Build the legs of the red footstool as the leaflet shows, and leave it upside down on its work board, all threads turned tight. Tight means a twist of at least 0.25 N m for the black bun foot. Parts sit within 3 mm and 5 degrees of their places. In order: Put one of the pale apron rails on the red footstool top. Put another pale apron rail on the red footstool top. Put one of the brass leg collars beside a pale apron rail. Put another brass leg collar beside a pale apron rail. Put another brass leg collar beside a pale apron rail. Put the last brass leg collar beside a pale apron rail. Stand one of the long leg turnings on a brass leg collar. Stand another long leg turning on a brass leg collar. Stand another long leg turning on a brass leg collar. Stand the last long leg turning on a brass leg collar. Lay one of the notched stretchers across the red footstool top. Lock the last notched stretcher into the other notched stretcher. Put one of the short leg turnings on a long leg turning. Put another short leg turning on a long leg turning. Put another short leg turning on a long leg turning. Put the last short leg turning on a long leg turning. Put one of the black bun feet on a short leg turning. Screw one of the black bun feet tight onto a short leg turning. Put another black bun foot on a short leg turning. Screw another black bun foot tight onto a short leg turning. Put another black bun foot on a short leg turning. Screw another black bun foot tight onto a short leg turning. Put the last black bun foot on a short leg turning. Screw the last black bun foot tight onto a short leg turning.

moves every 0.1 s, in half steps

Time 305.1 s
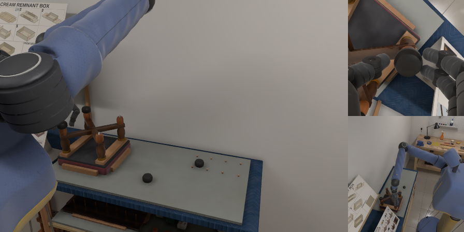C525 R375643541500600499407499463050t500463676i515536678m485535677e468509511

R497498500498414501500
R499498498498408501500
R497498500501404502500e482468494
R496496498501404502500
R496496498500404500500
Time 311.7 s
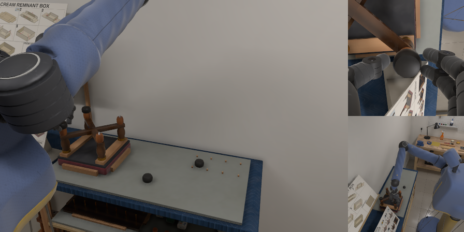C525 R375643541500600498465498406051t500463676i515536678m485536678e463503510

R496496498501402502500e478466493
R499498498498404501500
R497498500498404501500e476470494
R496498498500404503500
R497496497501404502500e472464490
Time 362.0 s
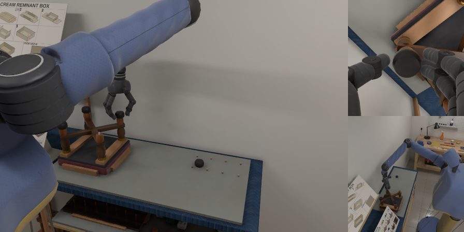C525 R435643571496600499419496442051t500463677i515536678m485536678e505517496

R496496501504406502500
R496498498503404500500e480470504
R496496498503404500500
R496496498504404502500
R497496500504404502500e480470501
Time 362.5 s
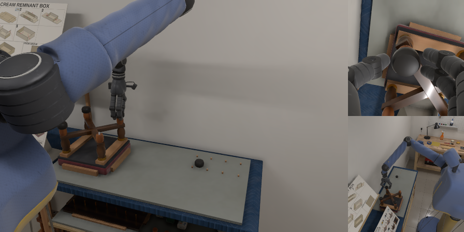C525 R434643571496600499498499400051t500463677i515536678m485536678e500508496

R499496498504404502500
R497496497504404502500e471466504
R497498497503400500500
R497496497503398500500
R497498497504400502500
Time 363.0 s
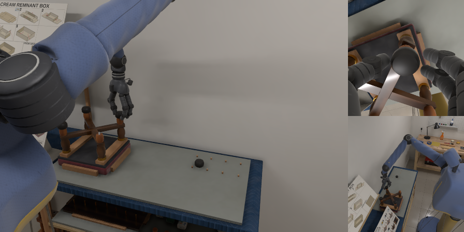C525 R434643571497600499581502441051t500463677i515536678m485536678e492498496

R499496498504400502500t500502500i500497500m500498500
R497496497504416502500t500511500i500489500m500489500e484490503
R496496498501438502500t500503500i500498500m500498500e508516503
R499498498500464500500t500507498i500495499m500495499e520530504
R499498498500486500500t500512496i500493497m500494498e518528503
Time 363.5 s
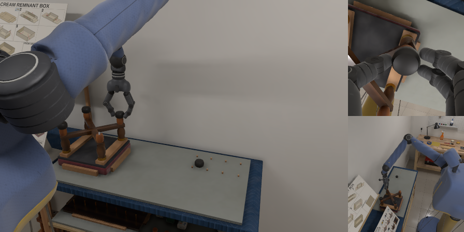C525 R434643571496600499600504497040t500467676i515529678m485530677e491496496

R499498498500496500500t500515495i500491497m500491497
Rt500516496i500490498m500490498
Rt500516496
hold
R500498497500504500500t500517495i500489497m500490497
R499498498500532500500t500520493i500487496m500488496e531544502
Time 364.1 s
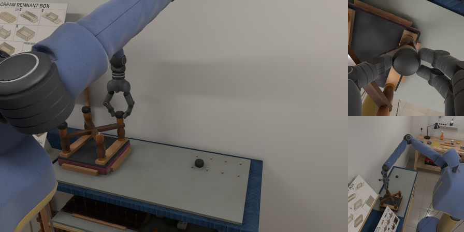C525 R434643571496600499600504497036t500469676i515528677m485528677e492497496

R499498498499570498500m500487496
R500498497497590497500t500521493i500485496m500486496
R499498498496594495500i500486496
R499498498496596498500
R499498498496598498500
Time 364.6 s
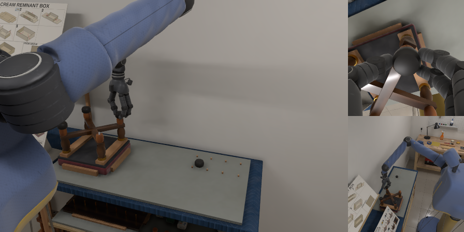C525 R434643571496600499568502427036t500469676i515528677m485528677e501510496

R500498497495596497500
R500498497496594495500
R500498497496592495500e504524505
R500498497496588498500e498512504
R500496497496588498500
